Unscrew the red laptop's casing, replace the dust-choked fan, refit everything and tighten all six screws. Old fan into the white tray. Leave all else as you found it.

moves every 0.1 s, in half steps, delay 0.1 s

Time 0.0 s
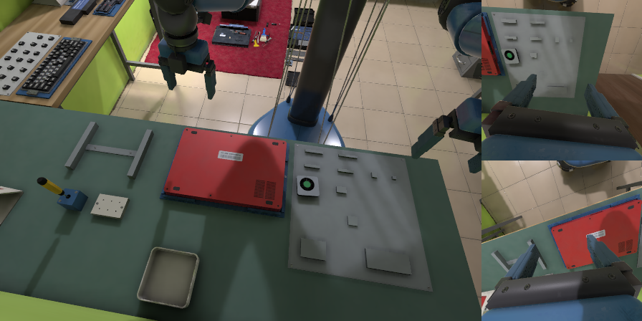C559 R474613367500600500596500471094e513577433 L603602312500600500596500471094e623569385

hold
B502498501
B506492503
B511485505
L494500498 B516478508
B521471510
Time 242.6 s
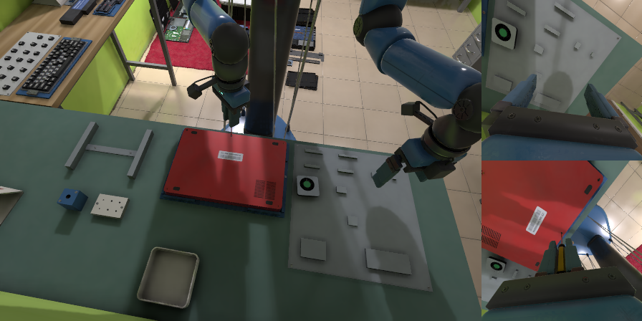C559 R498634360500600499451500587018e472586435 L594626313500600500599500515094e583582391

R500500500500610500500
R500500500500610500500
R500498500500610500500
R500498500500608500500
R500500500500608500500
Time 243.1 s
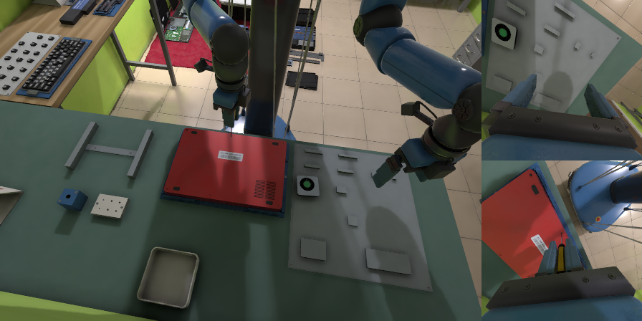C559 R498634360499600500560501580018e472586435 L594626313500600500599500515094e583582391

R498500499498608499500
R498500499498610499500
R500500500501610498500
R500500500501610498500
R500500500500610500500
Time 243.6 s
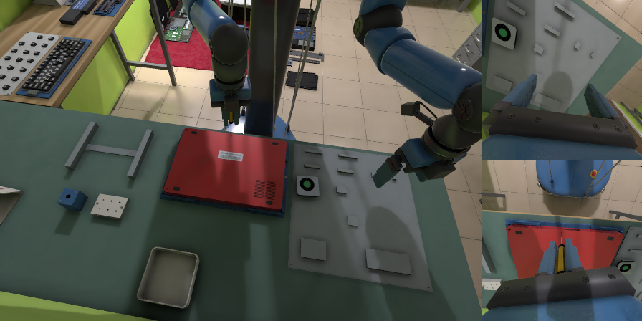C559 R498634360500600500599500489018e472586435 L594626313500600500599500515094e583582391

R499500502500608500500
R499498502500608500500
R499498502500608500500
R500500500500610500500
R500500500500610500500
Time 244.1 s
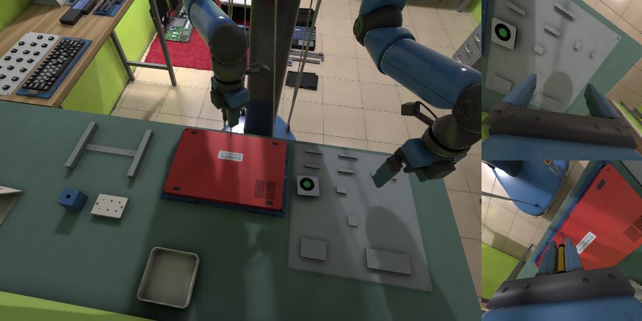C559 R498634360500600500550500414018e472586435 L594626313500600500599500515094e583582391

R500498500500608500500
R499500502500610500500
R499500502500610500500
R500500500499610502500
R500502500499602502500
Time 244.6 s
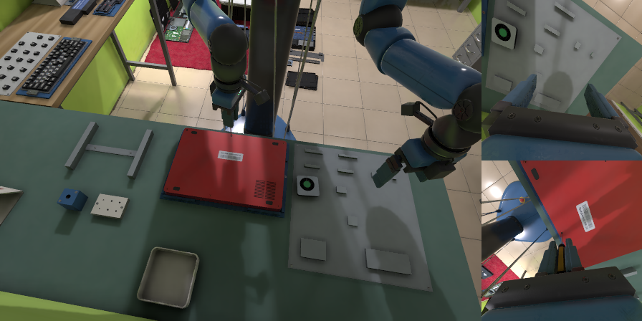C559 R498634360500600500442500419018e472586435 L594626313500600500599500515094e583582391

R502504501498562499500
R501506503500514500500
R500504500500458500500
R500504500500412500500
R500504500500392500500
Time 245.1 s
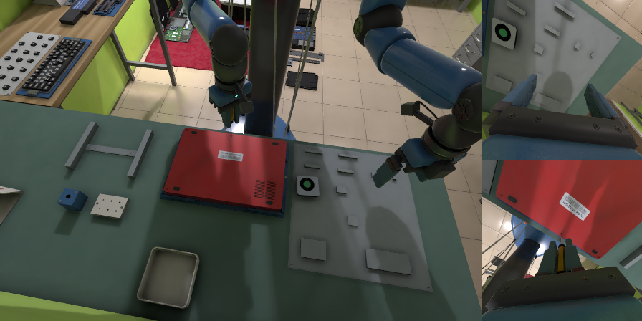C559 R498635360500600499430499429018e472586435 L594626313500600500599500515094e583582391

R500504500500388500500
R498504499502388501500
R498504499502390501500
R500504500500390500500
R500504500500388500500
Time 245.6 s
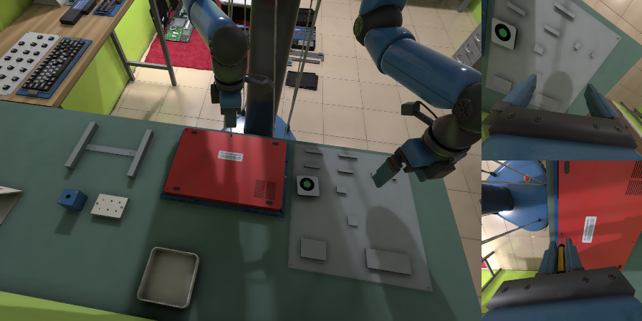C559 R498635360500600500516500401018e472586435 L595626313500600500599500515094e583582391

R500504500500388500500
R500504500500388500500
R500504500500388500500
R500504500500390500500
R500504500500390500500
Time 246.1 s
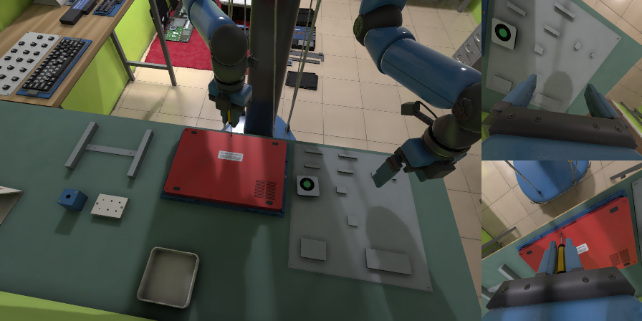C559 R498635360500600499597500474018e472586435 L594626313500600500599500515094e583582391

R500504500500388500500
R500504500500388500500
R500504500499388502500
R500504500499388502500
R500504500500388500500
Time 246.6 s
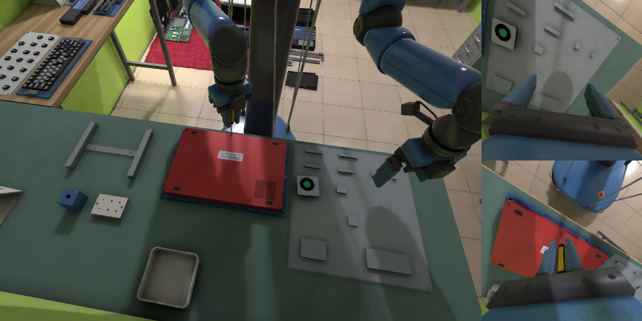C559 R498635360500600499578500563018e472586435 L594626313500600500599500515094e583582391

R500504500500388500500
R500504500500390500500
R500504500500388500500
R500504500500388500500
R500504500500388500500
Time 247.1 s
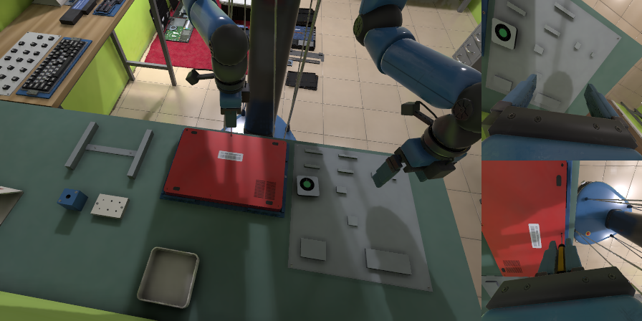C559 R498635360500600500475500597018e472586435 L594626313500600500599500515094e583582391

R500504500500388500500
R500504500500390500500
R499504502500390500500
R499504502500388500500
R499504502500396500500
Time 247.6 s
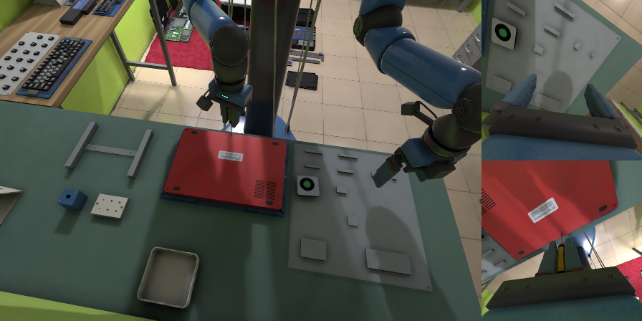C559 R498635360500600499404500527018e472586435 L595626313500600500599500515094e583582391

R500504500500434500500
hold
hold
hold
R500498500
R500494500500506500500
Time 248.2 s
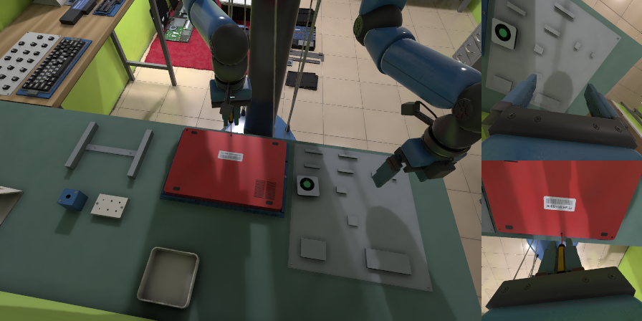C559 R498635360500600499401499489018e472586435 L594626313500600500599500515094e583582391

R500494500500544500500
R502498501500586500500
R502500501500606500500
R500500500500610500500
R500500500500608500500
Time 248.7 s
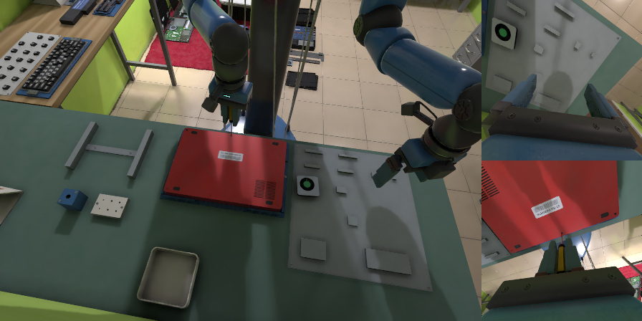C559 R499634360500600500414500551018e472586435 L594626313500600500599500515094e583582391

R500500500500608500500
R500498500500608500500
R500498500500610500500
R500500500498610499500
R500500500498610499500
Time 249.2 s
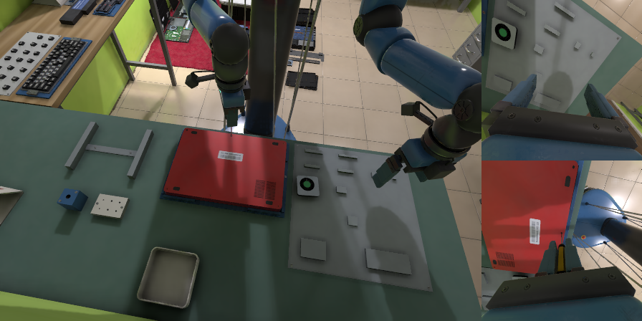C559 R498634360500600500501500600018e472586435 L594626313500600500599500515094e583582391

R500500500500608500500
R500500500500608500500
R500500500500610500500
R500498500501610498500
R498498499501608498500
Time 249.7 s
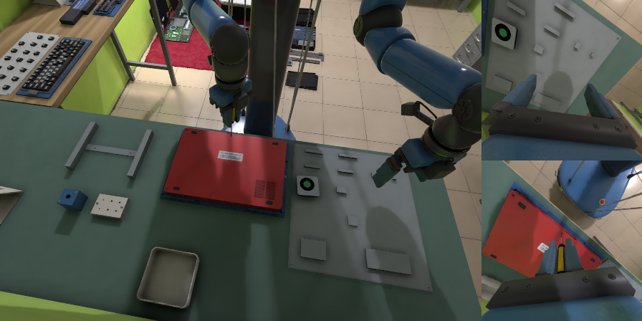C559 R498634360499600499581501558018e472586435 L594626313500600500599500515094e583582391

R498500499500608500500
R500500500500610500500
R500500500500610500500
R499498502500608500500
R499498502500608500500
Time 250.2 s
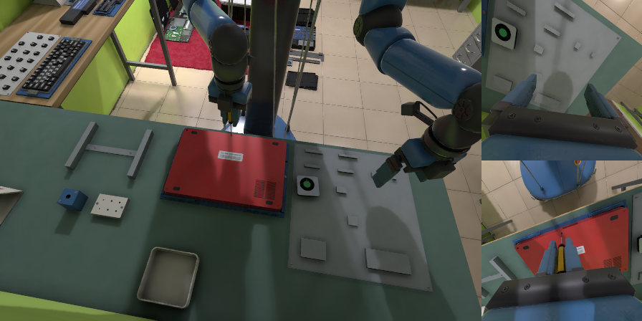C559 R498634360500600500587500450018e472586435 L594626313500600500599500515094e583582391

R499500502500610500500
R500500500500610500500
R500500500500608500500
R500500500500608500500
R499500502500610500500
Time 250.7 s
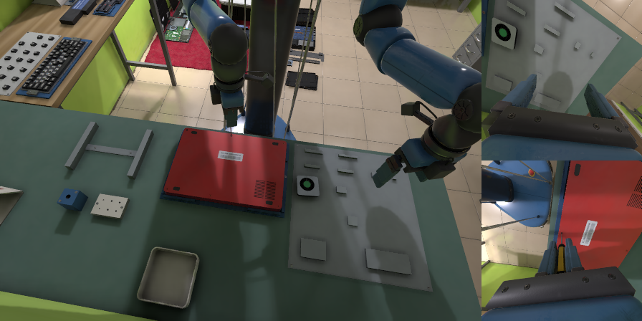C559 R498634360500600500501500400018e472586435 L594626313500600500599500515094e583582391

R499500502499610502500
R502500501499608502500
R502502501498600499500
R500504500498564499500
R499506502500514500500
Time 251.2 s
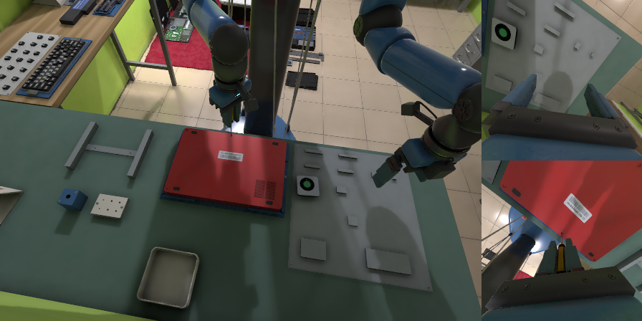C559 R498635360500600500421500439018e472586435 L594626313500600500599500515094e583582391

R500504500500458500500
R500504500500412500500
R500504500502392501500
R500504500502388501500
R500504500500388500500
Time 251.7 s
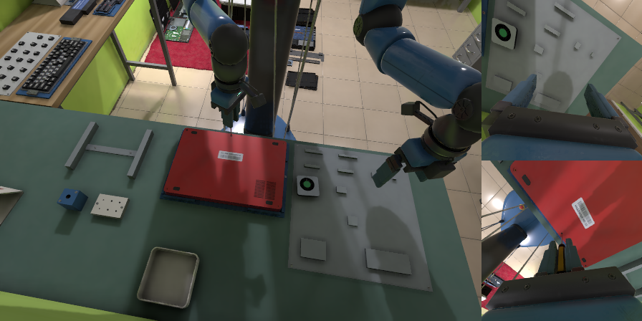C559 R498635360500600500465499407018e472586435 L594626313500600500599500515094e583582391

R500504500500388500500
R500504500500388500500
R500504500500388500500
R500504500500390500500
R500504500502388501500
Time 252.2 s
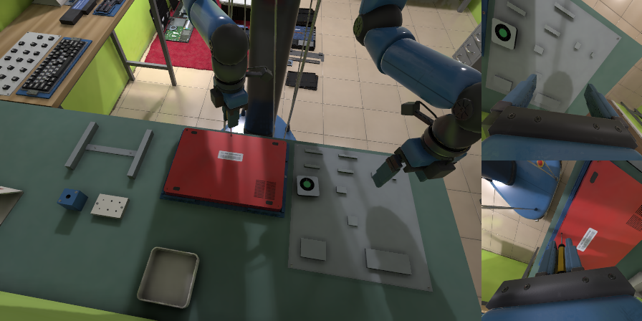C559 R498635360500600499555499416018e472586435 L594626313500600500599500515094e583582391

R500504500502388501500
R500504500500388500500
R500504500500388500500
R500504500500388500500
R500504500500388500500
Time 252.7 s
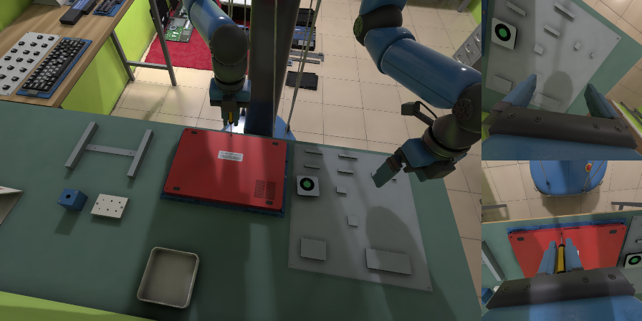C559 R498635360500600499599500515018e472586435 L595626313500600500599500515094e583582391

R500504500500388500500
R502504501502390501500
R502504501500388500500
R500504500500388500500
R499504502500388500500
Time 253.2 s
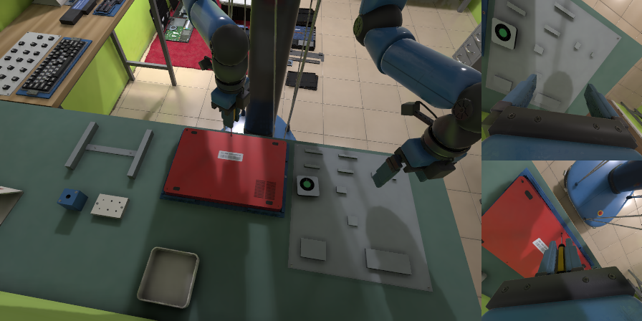C559 R498635360500600500536501593018e472586435 L594626313500600500599500515094e583582391

R499504502500388500500
R499504502500388500500
R500504500500388500500
R499504502500388500500
R499504502500388500500
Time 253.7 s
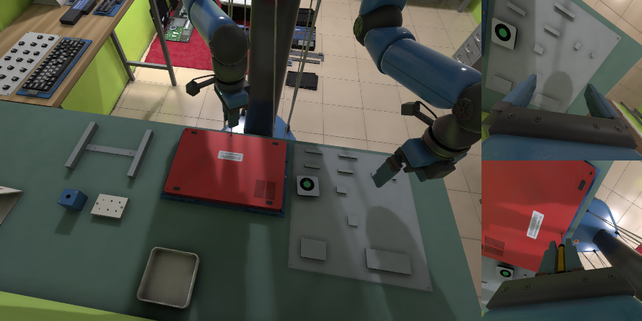C559 R498635360500600500438500578018e472586435 L594626313500600500599500515094e583582391

R499504502500388500500
R500504500500388500500
R500504500500396500500
R500504500500436500500
R500504500500476500500
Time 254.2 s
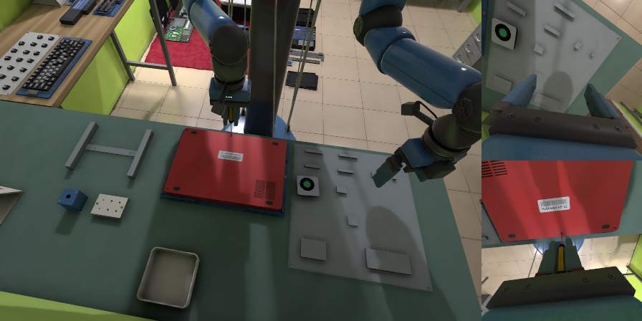C559 R498635360500600499400500493018e472586435 L594626313500600500599500515094e583582391

hold
hold
R500498500
R500494500500506500500
R500494500500544500500
